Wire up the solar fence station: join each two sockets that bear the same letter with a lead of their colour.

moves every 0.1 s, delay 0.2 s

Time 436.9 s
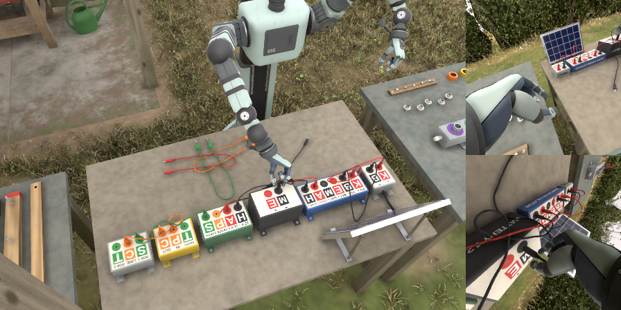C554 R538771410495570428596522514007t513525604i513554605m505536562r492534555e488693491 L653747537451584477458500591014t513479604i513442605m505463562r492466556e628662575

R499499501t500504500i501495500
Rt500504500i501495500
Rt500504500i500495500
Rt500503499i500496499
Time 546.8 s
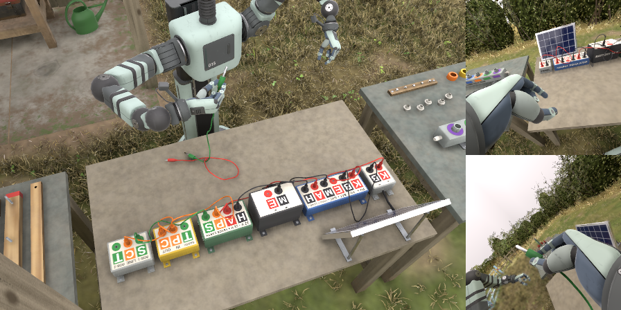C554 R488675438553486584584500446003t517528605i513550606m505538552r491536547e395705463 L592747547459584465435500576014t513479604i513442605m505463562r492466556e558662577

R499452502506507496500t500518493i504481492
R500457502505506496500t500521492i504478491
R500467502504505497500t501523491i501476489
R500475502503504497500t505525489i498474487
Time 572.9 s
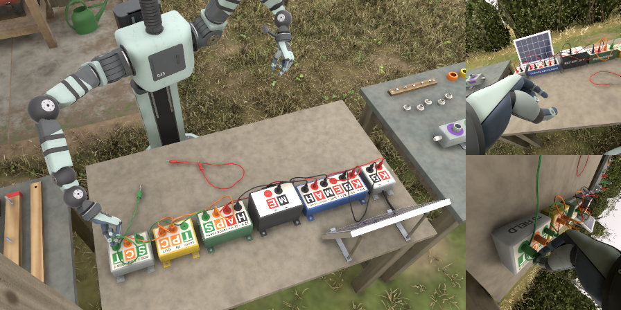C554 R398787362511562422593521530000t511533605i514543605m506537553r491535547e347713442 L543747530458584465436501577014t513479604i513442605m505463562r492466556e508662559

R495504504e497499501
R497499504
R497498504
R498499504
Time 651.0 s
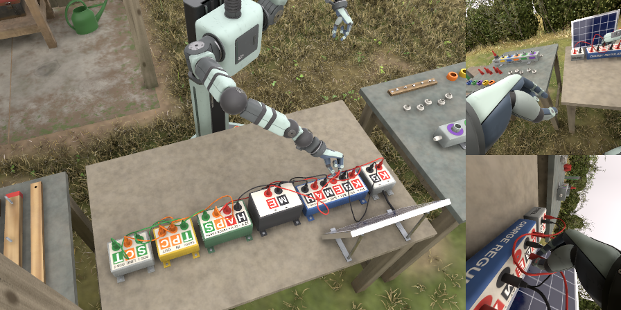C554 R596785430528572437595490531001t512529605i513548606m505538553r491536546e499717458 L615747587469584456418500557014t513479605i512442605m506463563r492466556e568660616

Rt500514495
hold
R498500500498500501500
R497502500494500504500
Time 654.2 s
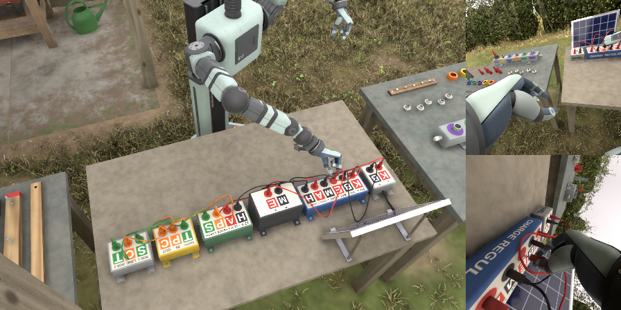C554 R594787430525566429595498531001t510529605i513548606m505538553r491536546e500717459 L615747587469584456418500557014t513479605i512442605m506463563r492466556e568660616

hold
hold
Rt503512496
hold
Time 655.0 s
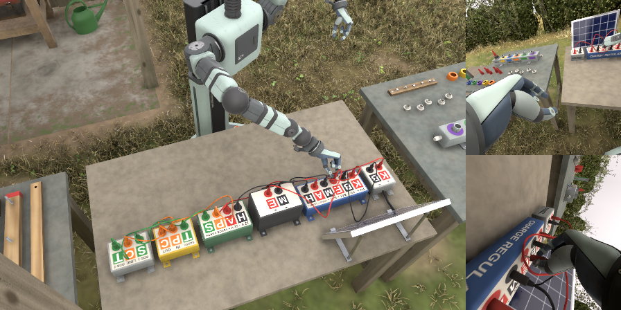C554 R594788430525566429595498531001t510529604i513548606m505538553r491536546e500717459 L615747587469584456418500557014t513479605i512442605m506463563r492466556e568660616

R499497498503500493500t503514496
R499499499503500495500
hold
hold
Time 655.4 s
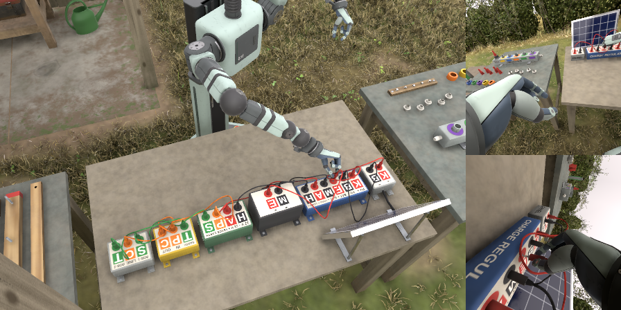C554 R594788430529566431595491531001t511529605i516548606m505538553r491536546e498718457 L615747587469584456418500557014t513479605i512442605m506463563r492466556e568660616

hold
hold
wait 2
R499497501
R499497501500500499500t504513496
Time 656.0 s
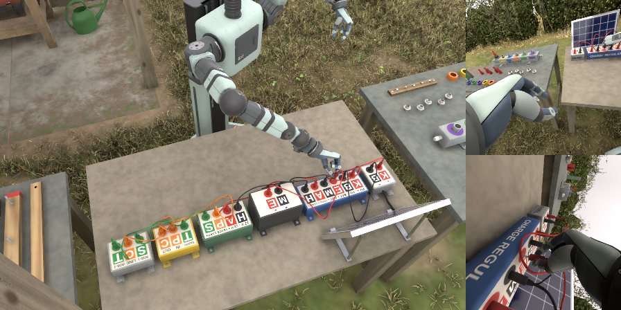C554 R595788430529567431595491531001t511529605i516548606m505538553r491536546e498718457 L615747587469584456418500557014t513479605i512442605m506463563r492466556e568660616

R499498500500500496500
R498499499501500493500
hold
R499499499500500498500
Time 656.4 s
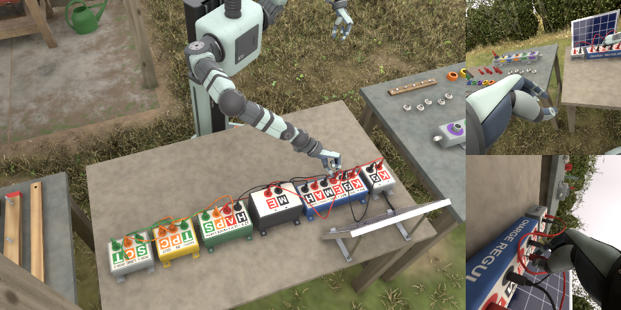C554 R595787430532565432594486531001t512529605i516548606m505538553r491536546e496719457 L615747587469584456418500557014t513479605i512442605m506463563r492466556e568660616

hold
hold
hold
hold
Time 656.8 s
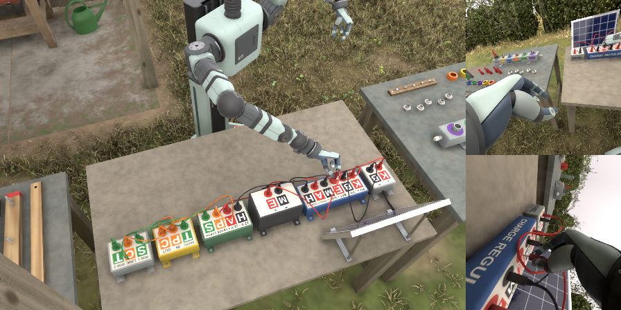C554 R595787429533565432594484531001t512529605i516548606m505538553r491536546e496720456 L615747587469584456418500557014t513479605i512442605m506463563r492466556e568660616

hold
hold
hold
hold
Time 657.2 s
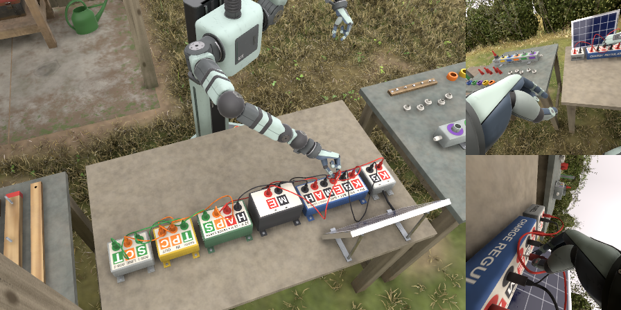C554 R595787429533565432594484531001t512529605i516548606m505538553r491536546e496720456 L615747587469584456418500557014t513479605i512442605m506463563r492466556e568660616

hold
hold
R498500499500500498500
R497501498499500497500
R497502499t504513496i500487495
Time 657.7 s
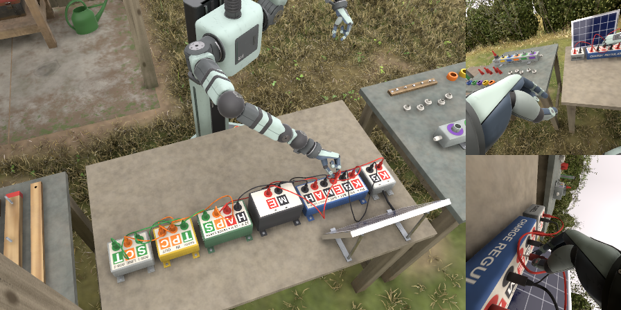C554 R595787429534564432594483531001t512529605i516548606m505538553r491536546e496720456 L615747587469584456418500557014t513479605i512442605m506463563r492466556e568660616

R498502500
R499503501
R499504501
hold
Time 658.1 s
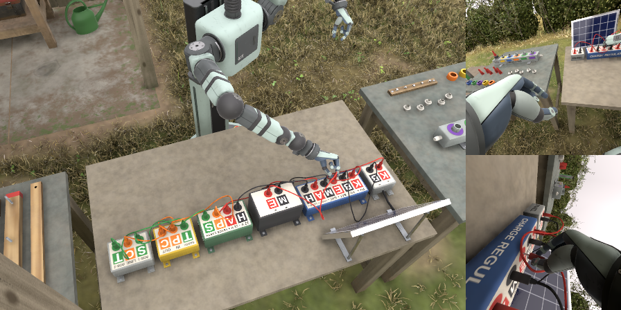C554 R594788429535563431593482531001t514529605i514548606m505538553r491536546e496721456 L615747587469584456418500557014t513479605i512442605m506463563r492466556e568660616

R499503500t502515495i501485494
Rt503517494i502483493
Rt503519493i503481492
Rt504521492i504479491
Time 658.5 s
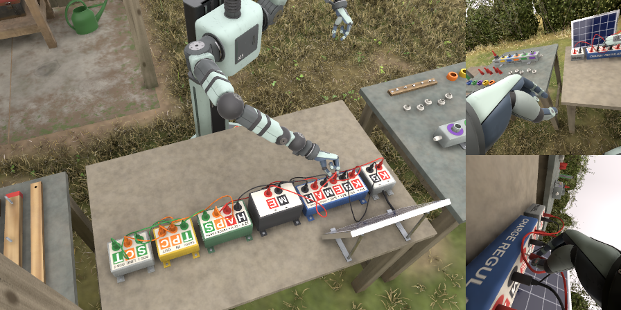C554 R594788429535563431593482531001t513529605i513548606m505538553r491536546e496721456 L615747587469584456418500557014t513479605i512442605m506463563r492466556e568660616

Rt504523491i504477489
Rt504523490i502475487
hold
Ri505476488
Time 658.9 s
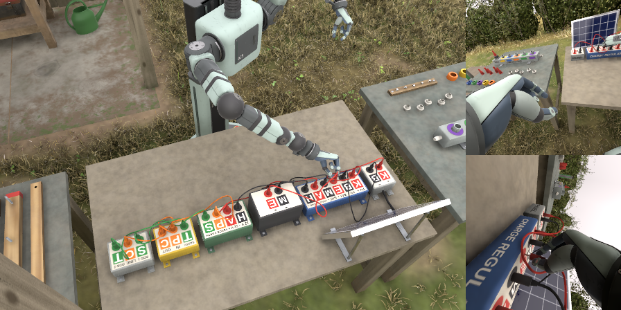C554 R595788429535563431593482531000t512530605i514548606m505538553r491536546e496722456 L615747587469584456418500557014t513479605i512442605m506463563r492466556e568660616

hold
hold
hold
R498498500
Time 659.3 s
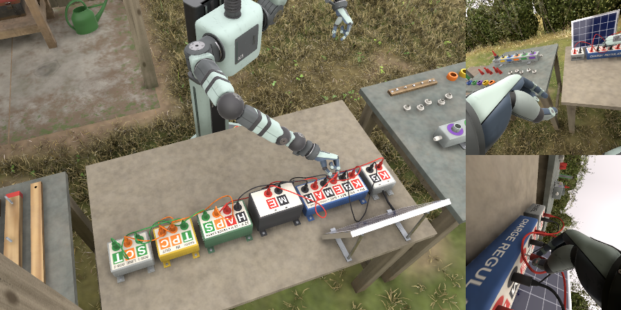C554 R595788429535563431593482531000t512530605i513548606m505538553r491536546e496722456 L615747587469584456418500557014t513479605i512442605m506463563r492466556e568660616

R498495500t505523491i505477489
R498496499500500501500t503519493i504480491
R497497500499500502500t501513496i502487495
Rt500511497i502489496
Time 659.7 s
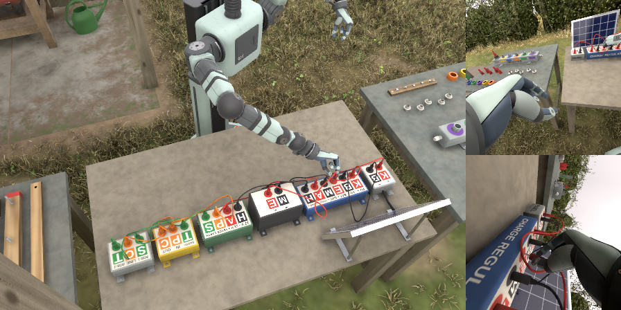C554 R594788429535564431593483531001t514529605i513547606m505538553r491536546e496720456 L615747587469584456418500557014t513479605i512442605m506463563r492466556e568660616

R498499501500500501500
hold
hold
R500499501499500503500
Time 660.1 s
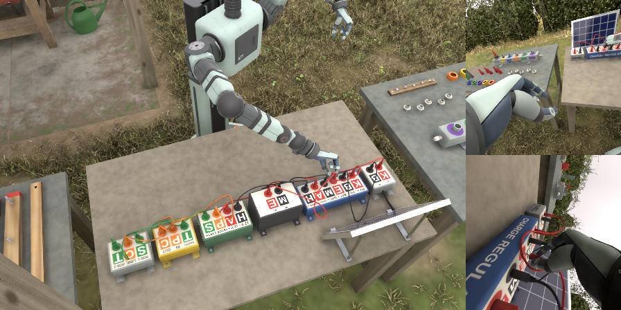C554 R594787429533564431594485531002t513528605i514548606m505538553r491536546e496720456 L615747587469584456418500557014t513479605i512442605m506463563r492466556e568660616

R500499502498500506500
R500499501498500504500
R500501501t500513496i502488496
R499504500
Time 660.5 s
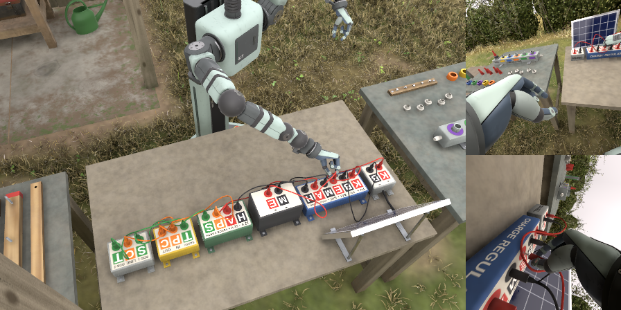C554 R594787429530564429594490531002t513528605i514548606m505538553r491536546e497718457 L615747587469584456418500557014t513479605i512442605m506463563r492466556e568660616

R498504500
R498503500
hold
hold
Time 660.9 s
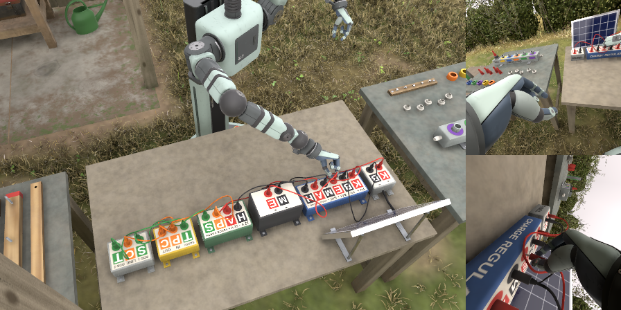C554 R594789429530564429594490531001t512529605i514548606m505538553r491536546e498719457 L615747587469584456418500557014t513479605i512442605m506463563r492466556e568660616

Rt501514495i502485494
R499500500500500501500
R499501500499500501500t501516494i503483492
R499501501498500501500t502519493i504481491
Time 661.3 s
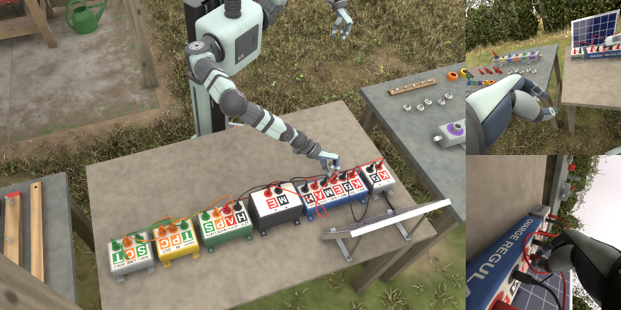C554 R594789429530564429595491531001t511529605i513548606m505538553r491536546e498719457 L615747587469584456418500557014t513479605i512442605m506463563r492466556e568660616

R499502501t501512496i502488495
R498502500500500499500t502514495i503486494
R498502499501500498500t502517494i503484493
R497503499501500497500t503519493i503481492
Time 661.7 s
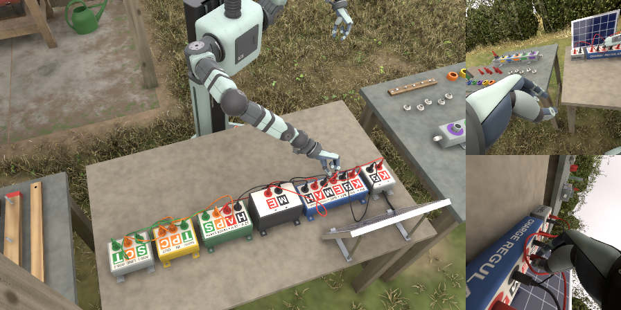C554 R594789430530563428595491532001t511529605i514548606m505538553r491536546e499719458 L615747587469584456418500557014t513479605i512442605m506463563r492466556e568660616

R497504499t504520492i503479490
R497505499501500498500t505522491i504477489
R497503499t505523491i504476488e497507498
R497501499
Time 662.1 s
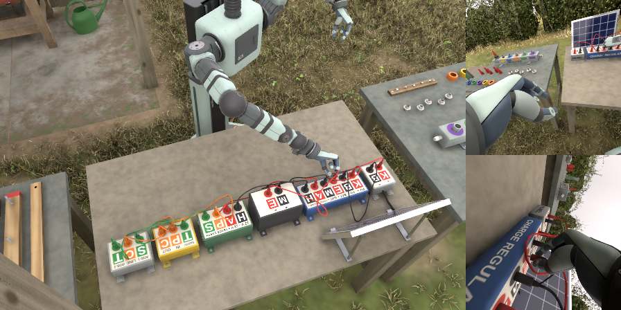C554 R594790430532563429594487532000t510530604i514547605m505538553r491536546e498720457 L615747587469584455418500557014t513479605i512442605m506463563r492466556e568660616

hold
hold
hold
R498501499502500499500
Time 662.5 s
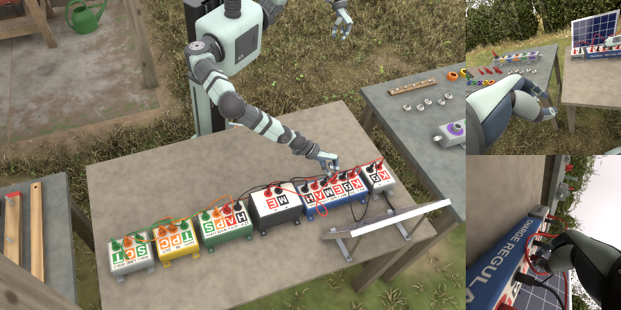C554 R594790430533563429594487532000t510530605i514547605m505538553r491536546e497721457 L615747587469584456418500557014t513479605i512442605m506463563r492466556e568660616

R498501498503500498500
R499501498503500498500
R499502499502500498500
R497503500501500498500
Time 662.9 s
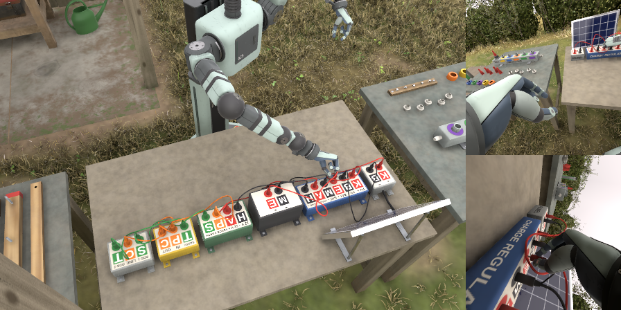C554 R594790429534564431594484531000t510530605i514547605m505538553r491536546e496722456 L615747587469584456418500557014t513479605i512442605m506463563r492466556e568660616

R496504500501500498500
R497505499501500498500
R497506499501500498500
R498504498t508523491
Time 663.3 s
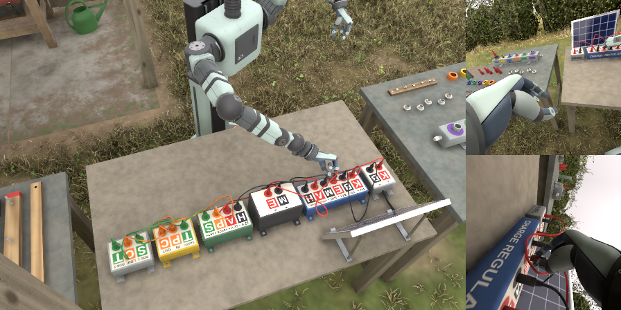C554 R594790430537564432593480531000t509530604i514547605m505538553r491536546e495723456 L615747587469584455418500557014t513479605i512442605m506463563r492466556e568660616

R498503498
R498502499
hold
hold
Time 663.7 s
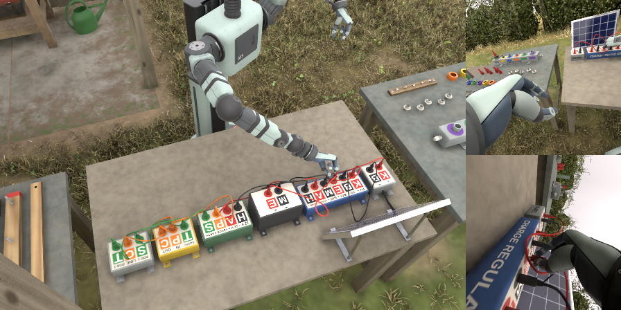C554 R594790430537563432593479531000t509530604i514547605m505538553r491536546e495723456 L615747587469584456418500557014t513479605i512442605m506463563r492466556e568660616

hold
R498502499501501499500
R498501499
R498502499501500498500
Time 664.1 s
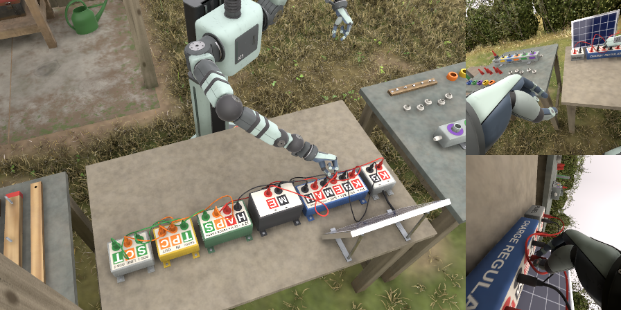C554 R594790430537564432593478531000t509530605i514547605m505538553r491536546e495723456 L615747587469584456418500557014t513479605i512442605m506463563r492466556e568660616

R499503500501500498500
R498504500501500498500
R497504501501500498500t508523490i504478489
R496506499501500498500
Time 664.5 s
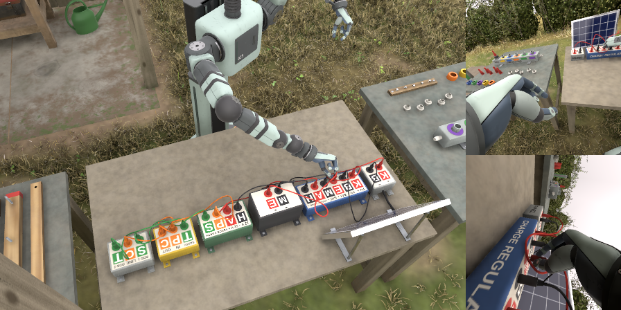C554 R594790430539563433592475531000t509530605i514547605m505538553r491536546e494724455 L615747587469584456418500557014t513479605i512442605m506463563r492466556e568660616

R497506498501500498500
R498505498501500499500
R498502499
Rt510523490
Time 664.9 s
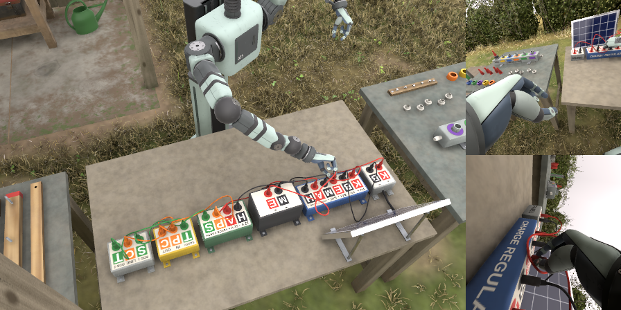C554 R593791430541562434591472530000t509531604i514547605m505538553r491536546e494726455 L615747587469584456418500557014t513479605i512442605m506463563r492466556e568660616

R498502499
hold
hold
hold
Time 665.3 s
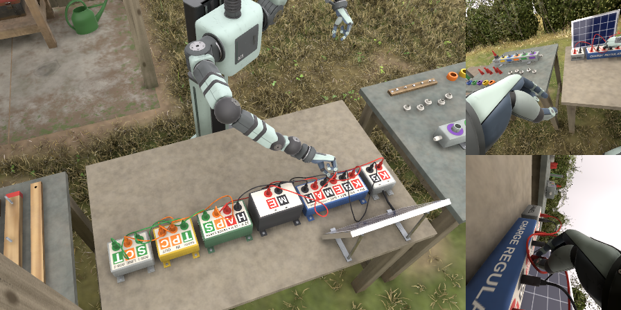C554 R593791430542563434591472530000t510531604i514547605m505538553r491536546e494726455 L615747587469584456418500557014t513479605i512442605m506463563r492466556e568660616

hold
R498500499t507516494i503484493
R498498499t502505499i501495499
Rt500499500i501500500
R499498500500500501500i501500500
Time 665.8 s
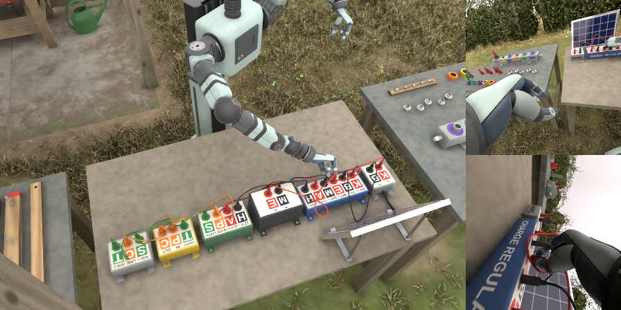C554 R593791430541563434591472530000t510530604i513547605m505538553r491536546e493725455 L615747587469584456418500557014t513479605i512442605m506463563r492466556e568660616

R500496500498500505500t500499500i500500499
R500494500496500509500t500499500
R500493500496500512500t500497500i499502499
R500493500496500513500t501494499i499506499m500500502r500499503
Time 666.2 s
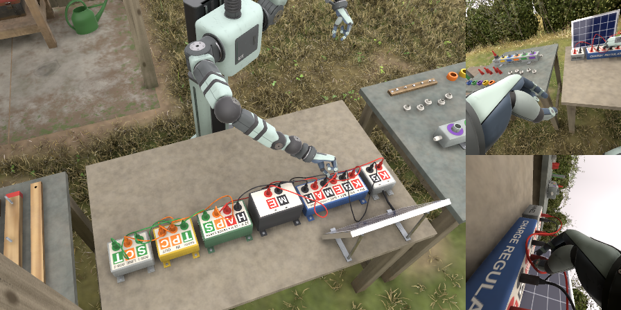C554 R593790429538564433592477531002t510529605i514550606m505538553r491536546e495722456 L615747587469584456418500557014t513479605i512442605m506463563r492466556e568660616

R500493500495500513500t501495500i498506500m500499506r500499504
R500494499495500513500t502497500i499504500m500500505r500500505e512489508
R500495499496500513500i499501500m500500502r500499505
R501495500496500513500t501500500i500499500m500499503r500499504
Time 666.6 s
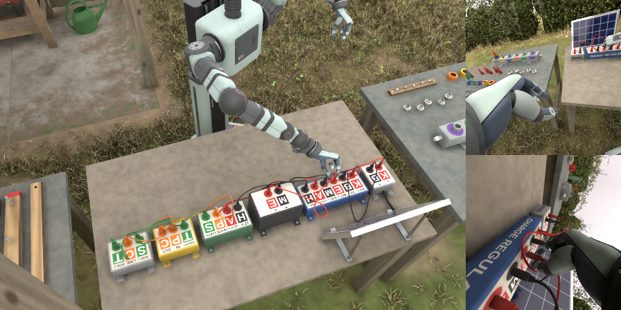C554 R593787429525565429595498532010t511524604i513555605m506537556r491535549e499716459 L615747587469584456418500557014t513479605i512442605m506463563r492466556e568660616

R501494500496500513500m500499503r500499503
R500494500496500512500m500499503r500499502
R499496500497500507500
R498498500m500500502
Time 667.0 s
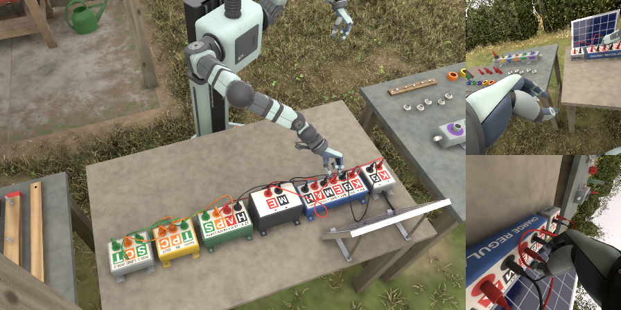C554 R594785429513565425593517531010t512523604i513555605m506536560r491534554e506711463 L615747587469584456418500557014t513479605i512442605m506463563r492466556e568660616

hold
Rm500501501
hold
hold
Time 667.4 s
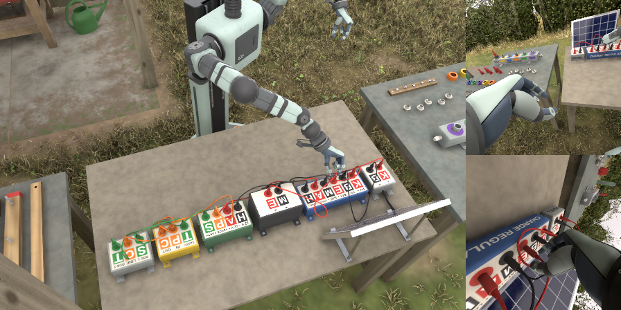C554 R594784429510564424593522531009t512523604i513555605m506536562r491534555e507711464 L615747587469584456418500557014t513479605i512442605m506463563r492466556e568660616

R499500501
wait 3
R499499500t500503500i500497500
R500499499t500505500i500495500
hold
Rt500505500i500495500
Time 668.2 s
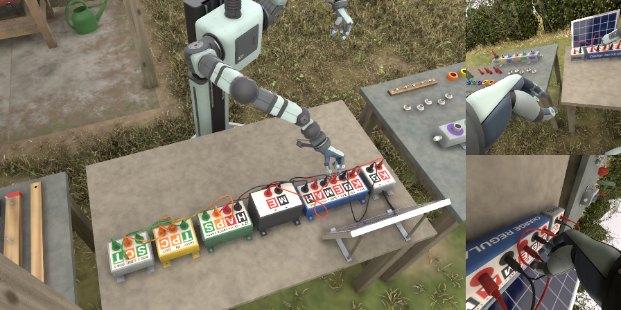C554 R594784429510564424593522531008t512525604i513554605m506536562r491534555e507711464 L615747587469584456418500557014t513479605i512442605m506463563r492466556e568660616

Rt500504500i500495500
Rt501504500i501494500
Rt500501500i500498500
Rt501506498i501493497
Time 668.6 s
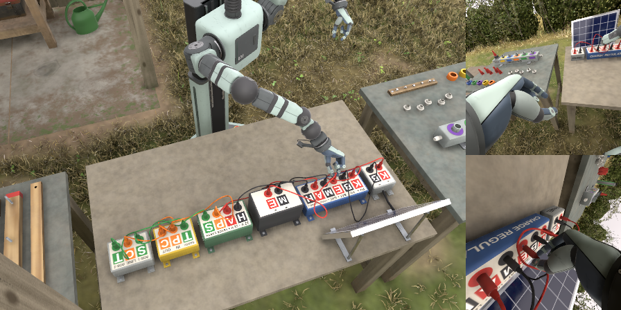C554 R594784428510564424593522531001t512530605i513549606m506536562r491534555e507711464 L615747587469584456418500557014t513479605i512442605m506463563r492466556e568660616

R499499500t501511496i502488495m500500497r500500498
R499500501t501517494i503483493
R499503501t501511496i502489496r500500497
R498506501t500508498i501492498m500500497
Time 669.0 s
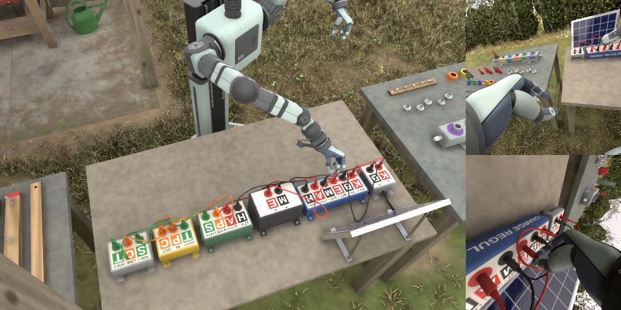C554 R594784428510564424593522531000t513531604i514547605m506537560r491534554e507711464 L615747587469584456418500557014t513479605i512442605m506463563r492466556e568660616

R497510501t501509497i502491497r500500498
R496513500t501511497i502489496m500500497r500500498
R495515499t502513496i502487495m500500497r500500498
R494517499t503515495i503486495r500501498
